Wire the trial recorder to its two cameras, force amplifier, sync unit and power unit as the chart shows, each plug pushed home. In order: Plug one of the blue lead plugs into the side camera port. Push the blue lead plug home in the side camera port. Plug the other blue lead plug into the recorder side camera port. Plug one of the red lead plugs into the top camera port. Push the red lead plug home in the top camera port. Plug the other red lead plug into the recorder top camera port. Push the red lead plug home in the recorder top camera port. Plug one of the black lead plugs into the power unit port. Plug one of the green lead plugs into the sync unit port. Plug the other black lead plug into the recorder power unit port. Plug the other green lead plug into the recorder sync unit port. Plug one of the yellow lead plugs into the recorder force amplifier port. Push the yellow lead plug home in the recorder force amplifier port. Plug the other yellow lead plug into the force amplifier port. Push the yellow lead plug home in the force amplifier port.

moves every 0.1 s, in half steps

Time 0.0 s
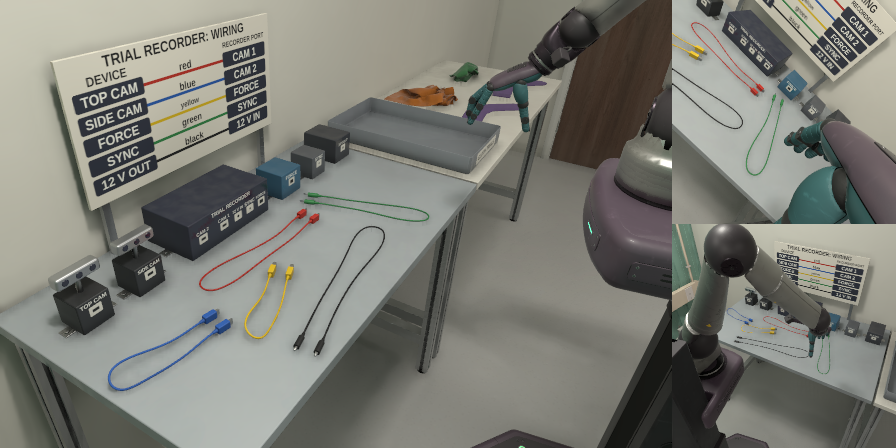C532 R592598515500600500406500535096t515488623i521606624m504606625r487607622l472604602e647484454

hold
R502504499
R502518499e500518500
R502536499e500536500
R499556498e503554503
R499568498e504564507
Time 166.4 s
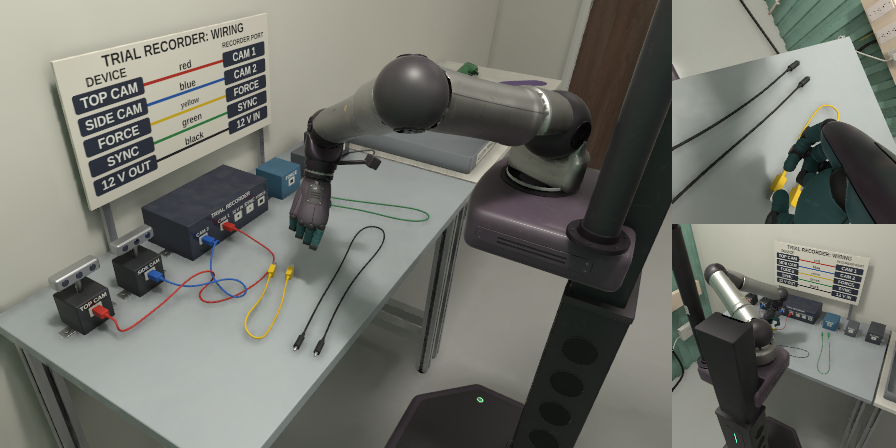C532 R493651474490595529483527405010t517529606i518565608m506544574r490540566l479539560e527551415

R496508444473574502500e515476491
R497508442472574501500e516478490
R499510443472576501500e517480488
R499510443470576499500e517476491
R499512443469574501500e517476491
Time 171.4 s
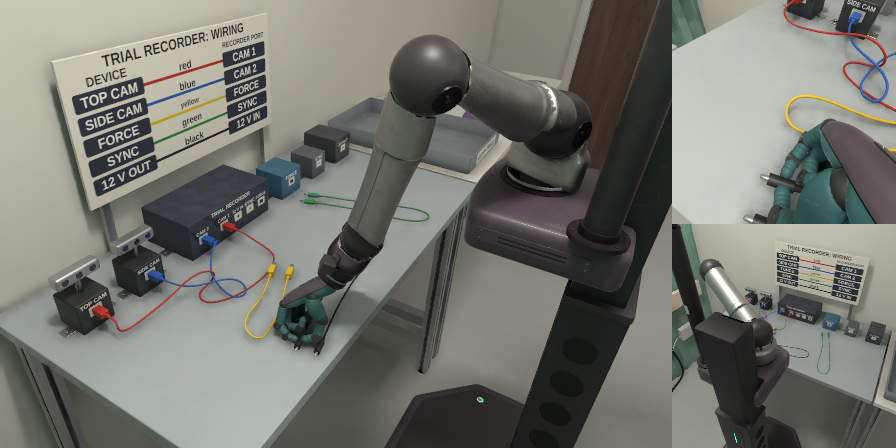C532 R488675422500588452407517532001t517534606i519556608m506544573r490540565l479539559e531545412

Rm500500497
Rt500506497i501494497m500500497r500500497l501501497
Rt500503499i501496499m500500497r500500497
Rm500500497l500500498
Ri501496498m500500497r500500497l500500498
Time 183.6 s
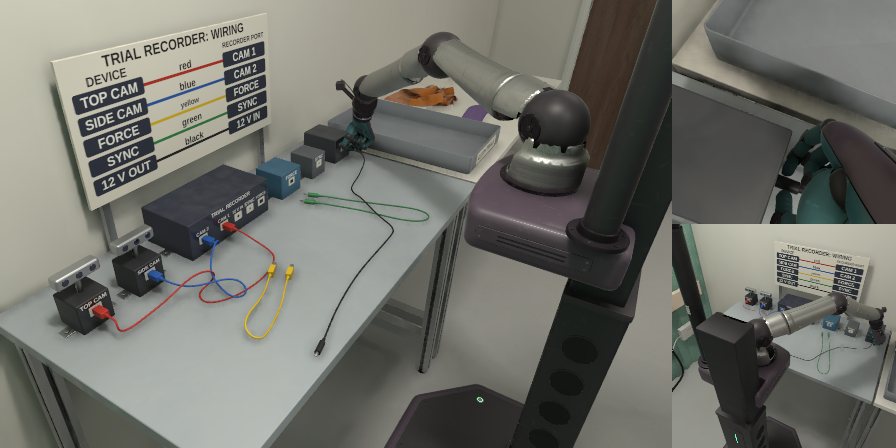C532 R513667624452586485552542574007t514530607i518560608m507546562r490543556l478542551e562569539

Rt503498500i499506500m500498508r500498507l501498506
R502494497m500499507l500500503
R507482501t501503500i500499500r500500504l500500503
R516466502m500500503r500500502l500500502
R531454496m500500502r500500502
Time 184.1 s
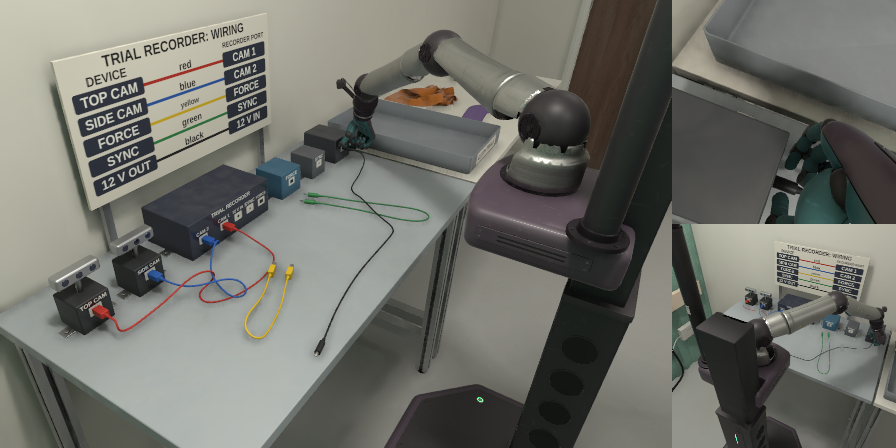C532 R514665624452586485552542574014t517527606i517567608m507543573r490541564l478540557e562568539

R543452488
R538462487r500500502l501500501
R526478490
hold
Rl500499501
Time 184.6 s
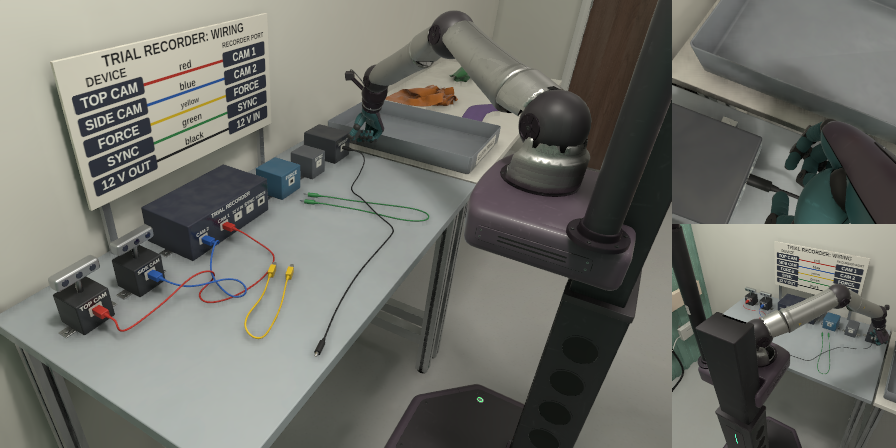C532 R520659622452586485552542574013t517527606i517567608m507543574r490541566l479540559e566558539

hold
hold
R495480471507494498500t500501500i500499500e500458487
R487466442515488497500t501504499i501496499m500500498r500500498l501500498
R474462403524480496500t500502500i500498500m499500500r500499500l501500500
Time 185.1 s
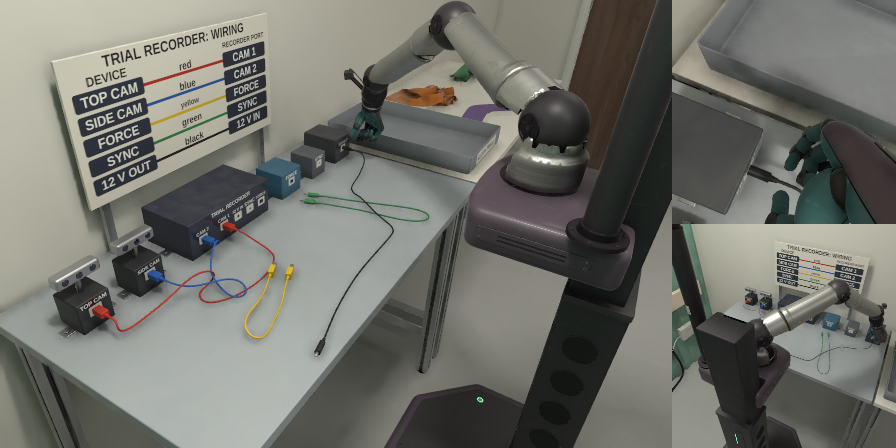C532 R519656618453587487550539578010t517529606i518565607m507543573r490541565l479539559e566553537

R463472375527476495500t501505499i501496499m500500498r500500498l500501498
R456488359529474495500t500499500i500499500m500500501r500500501l500500501
R452500353530474498500t500499501i500501501
R452510353530476498500
R452516353528476499500
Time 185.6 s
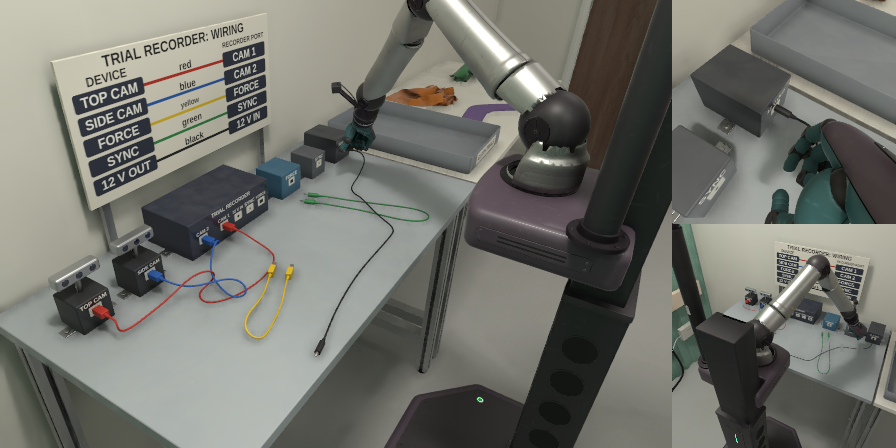C532 R510655592457590497536521591010t517529607i518565608m506543574r490540566l479539560e549535519

R451524355528478499500
R452530361529478502500
R454536370527480501500
R459540384526482503500
R468544411519486502500e416592361
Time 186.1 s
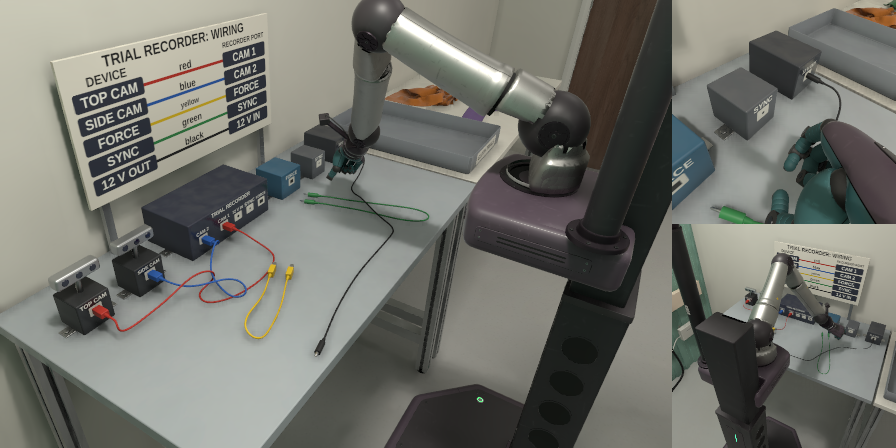C532 R501662567456590507523504597010t517529607i518565608m506543574r490540566l479539560e521544486

R478546437513492503500e442584399
R487536465507496501500
hold
hold
hold
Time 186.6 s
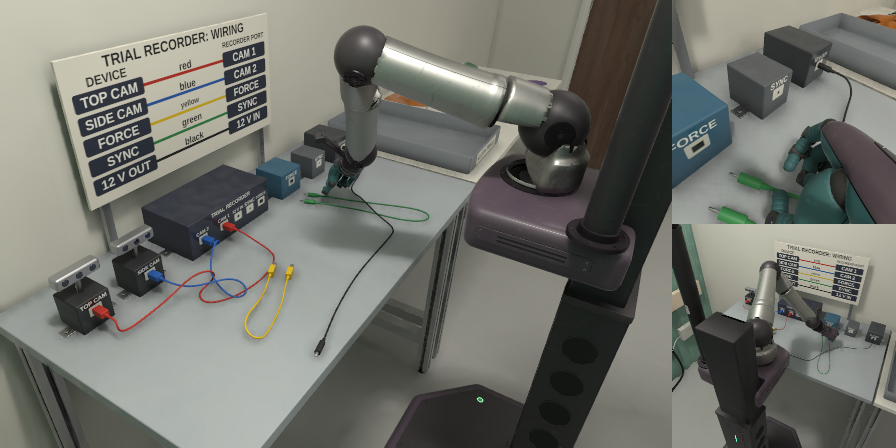C532 R498667561455589509521500598010t517529607i518565608m506543574r490540566l479539560e514555473

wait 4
R504500501
hold
hold
R504500501
hold
hold
R489504504493500502500t500501500i500499500
R477506507488500503500
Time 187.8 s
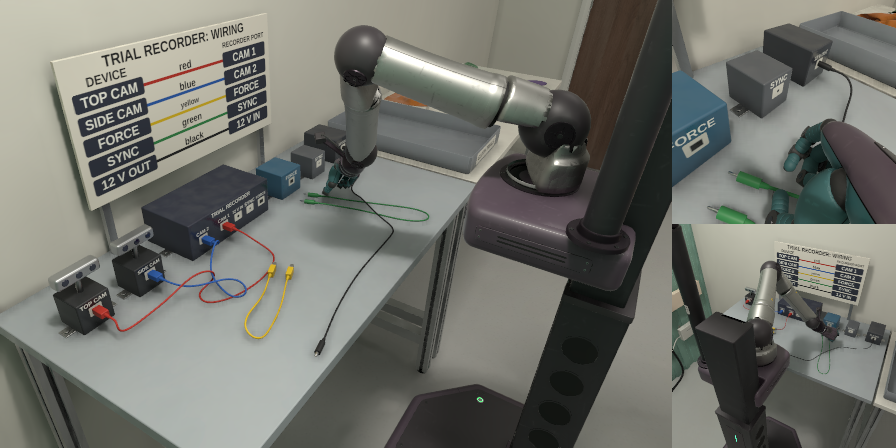C532 R498668561455589508521501598010t517529607i518565608m506543574r490540566l479539560e514555474

R465510508482498504500
R464514510481498505500
R467520510478498506500
R471526511479498504500
R478526508485498503500
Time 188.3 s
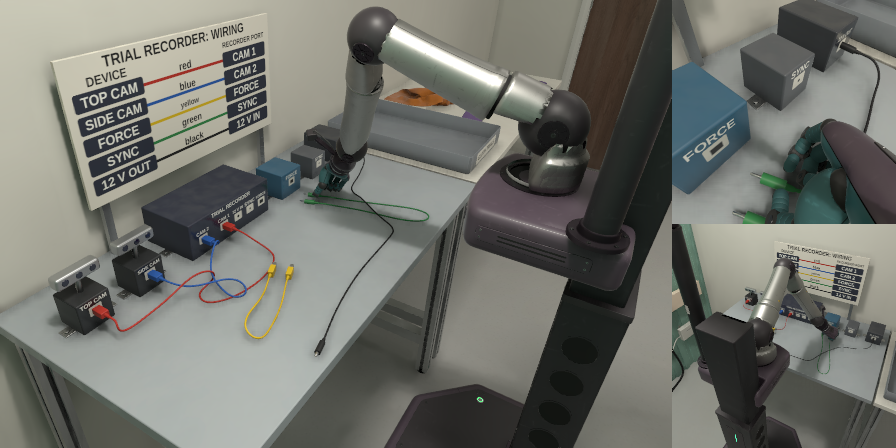C532 R491672562453588496519515597009t517530607i518564608m506543574r490540566l479539560e520550489

R486526505
R494520501
hold
hold
Rt500504499i500495500
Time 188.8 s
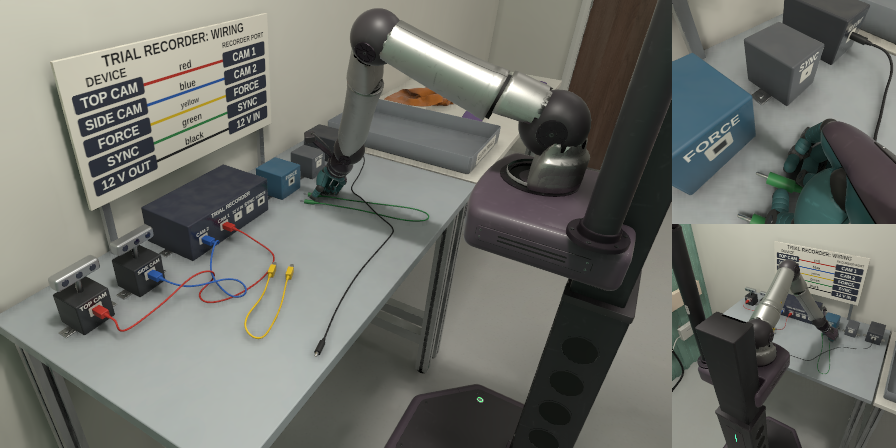C532 R490675563452588494519517597008t517530607i518564607m506543574r490540566l479539560e521551493

Rt500504500
hold
Rt500502500i500496500
Rt500502500i500496501
Rt500497500i500495501
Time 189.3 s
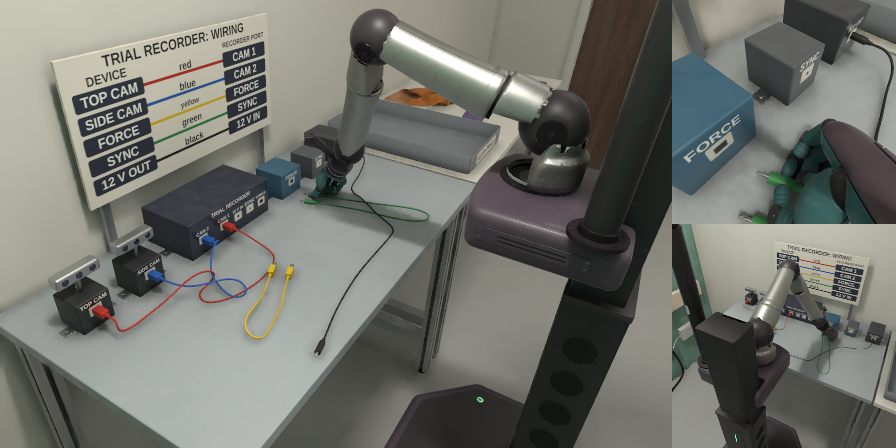C532 R490675563452588494519517597001t517534607i518557608m506543574r490540566l479539560e521551493

Rt500499499i500499499
Rt501504497i501497497m500500498r500500498l500501498
Rt501509496i501496496m500500497r500500497l501500497
Rt501509496i501494497m500500497
Ri501493497m500500497r500500497l501501497
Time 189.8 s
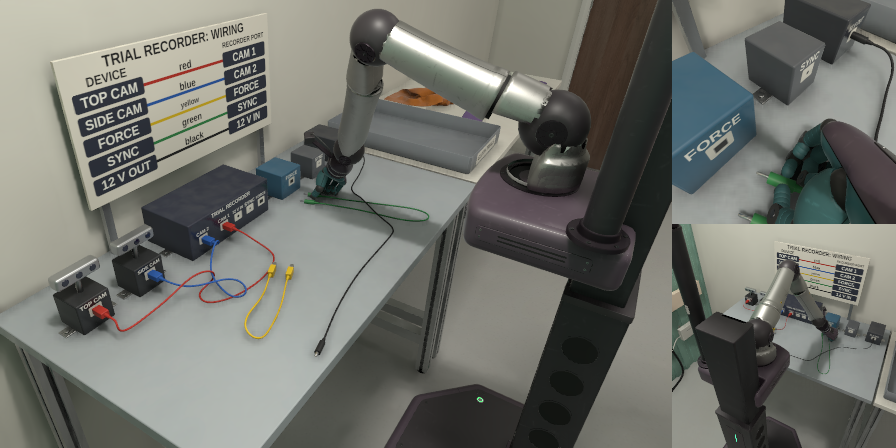C532 R490675562452588494519517597001t518534606i519557607m507543571r490540563l479539557e521551493

Rt500509496m500500497r500500497l501500497
Ri501492496m500500497
Rm500500497r500500497l500500498
hold
Rm500500497r500501497l500501498
hold
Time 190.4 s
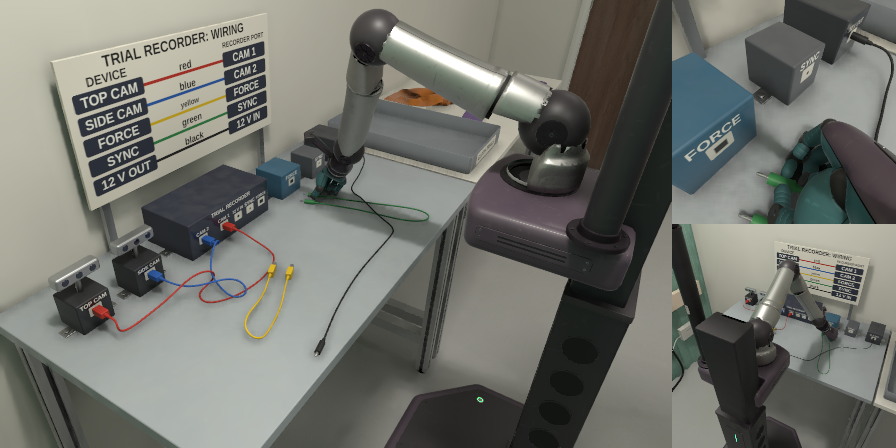C532 R490675562452588494519517597001t518534606i518557608m507544566r490541559l479540553e521551493

R503500500t501510495i502490494m500500497r500501498
R503494500t502516491i503485490m500501498l500501499
R503488500t502517490i504484489r500501499
R503480500t501516491i503485491m500501499r500501499
R502474501499502502500t501512494i502489494m500501499r500501498l500501499
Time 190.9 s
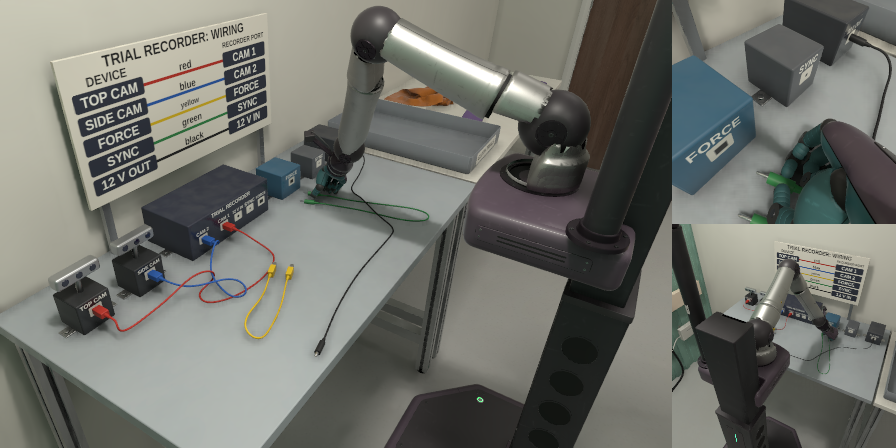C532 R490673562452588494519517597001t518534606i519556608m507545563r490542557l478541552e521550493

R509460507496506502500t500509496i501492496
R519450518490512500500i501492495r499501499
R534446537483522499500
R548452558477530500500t501508496
R555464576473536502500
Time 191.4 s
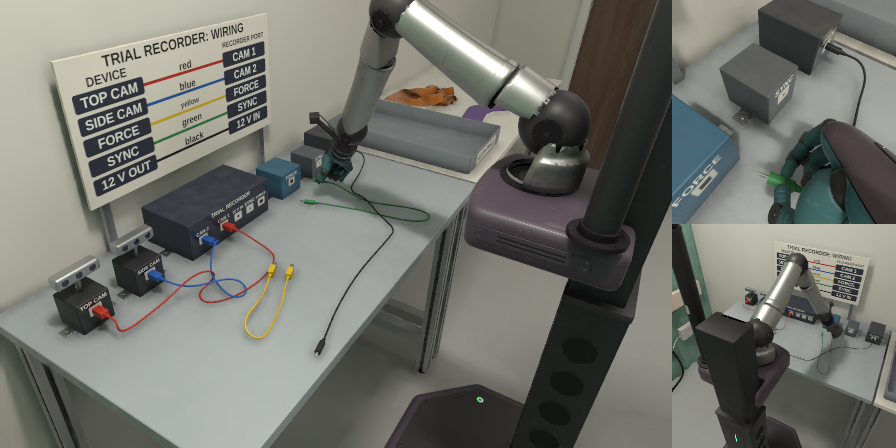C532 R495665568451587492531526592001t518535606i518556608m507545563r490543556l478542551e530540501

R556476587472538503500
R551490593472536506500
R544500593475534506500
R531512580481526505500e567534580
R518518562e544538557
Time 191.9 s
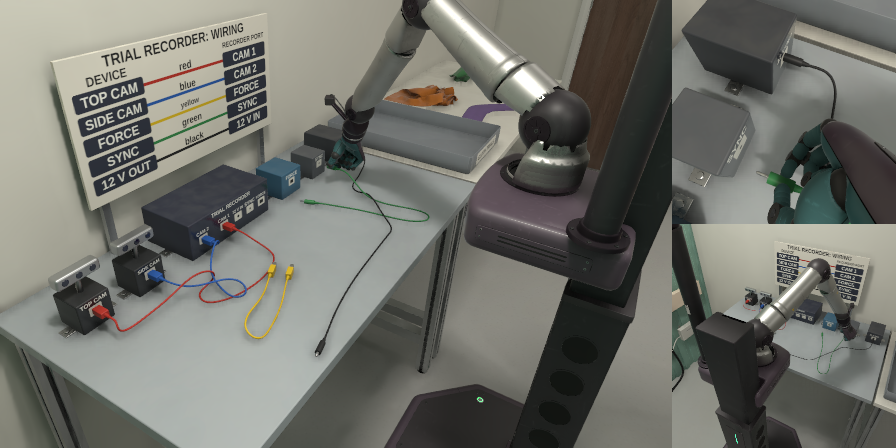C532 R503664584447584489548540578001t518535606i518556608m507545563r490543556l478542551e547540520

R507516536
R504508518
hold
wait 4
R500498497
hold
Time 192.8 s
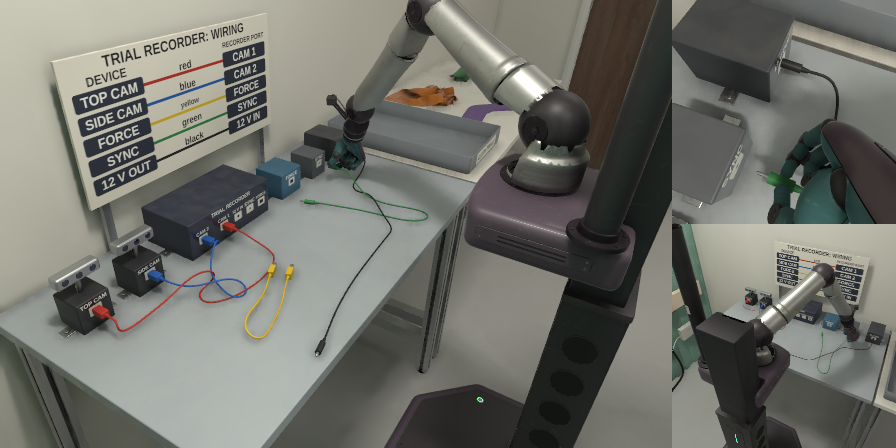C532 R503666589446583489550542576001t518535606i518556608m507545563r490543556l478542551e550543525

hold
hold
R492498504498500496500
R485500509495500493500
R480500512493498489500
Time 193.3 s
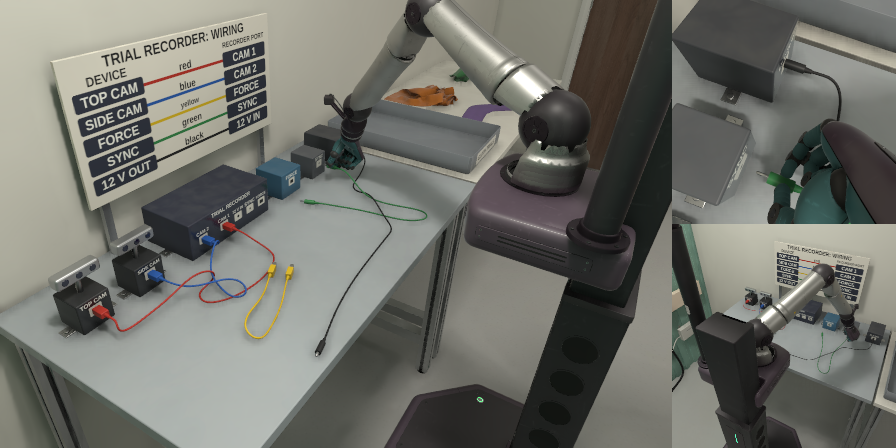C532 R502666589448584488551542575001t518535606i518556608m507545563r490543556l478542551e550544525

R481500511493498489500
R487498507
R492498504497500495500
hold
hold
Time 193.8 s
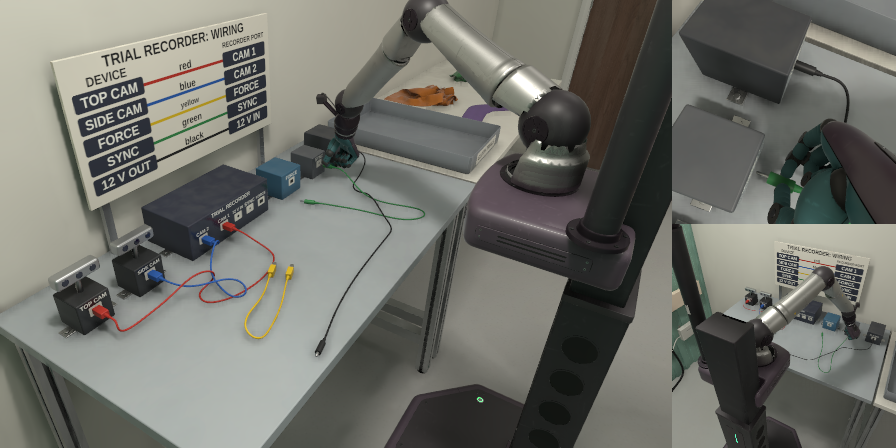C532 R500666591452586485552542574001t518535606i518556608m507545563r490543556l478542551e548547525

hold
R501498498
hold
R501498498502498501500
R500496500502496501500
R499496502
hold
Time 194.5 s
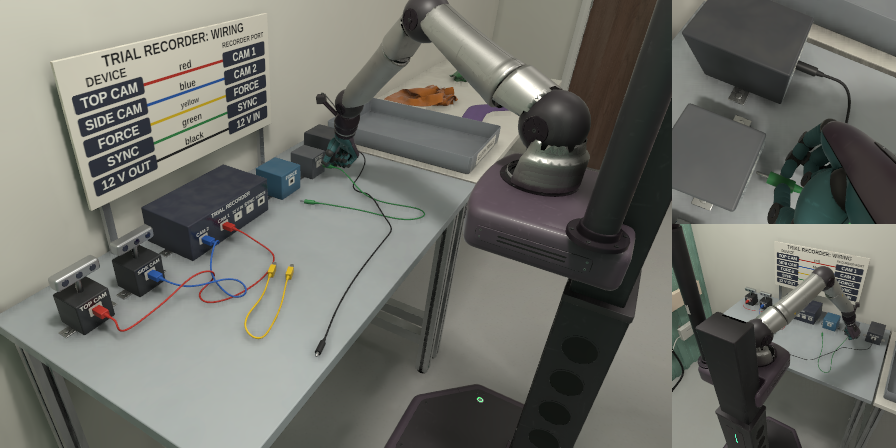C532 R500666591452586484551542575001t518535606i518556608m507545563r490543556l478542551e549547525

R498498503t501508497i502491494
R496498502
R492498504
R491498505
R492498504
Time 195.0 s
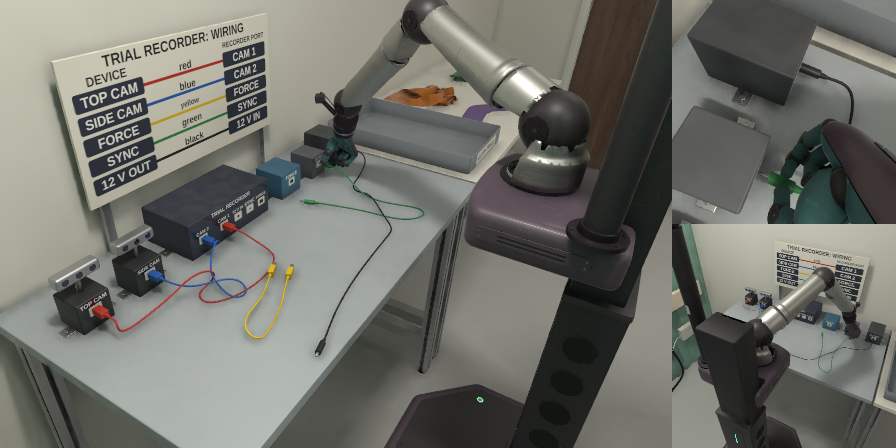C532 R499666592452586484551542575001t518535607i519556608m507545563r490543556l478542551e548548526

hold
Rt501510495i502490493
Rt501512494i502488492
Rt502513493i503487491
Rt502515492i503485490
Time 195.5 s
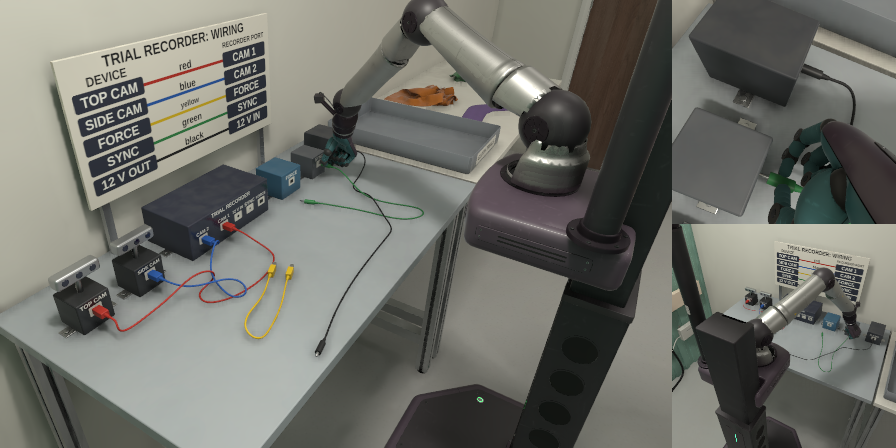C532 R498666592452586484551542575001t517535607i521556608m507545563r490543556l478542551e548549526

Rt502517491i501483488
Rt503518490
hold
R499498502
R493498505
